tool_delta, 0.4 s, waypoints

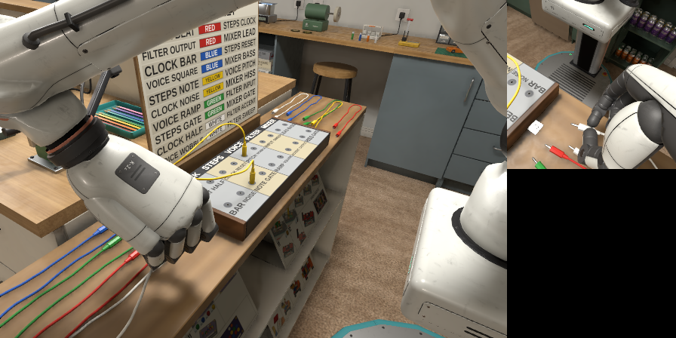R -97 353 385, -1 94 34, 94 13 -32, 0, tips 25 52 155, 26 77 158, 9 63 94, -14 59 84, -31 58 76. Base. Camera 421, 3 51 86, 100 -6 0

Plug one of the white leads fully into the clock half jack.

R532509456496473515501t502510495i501491495m500500496r500502496l500501497
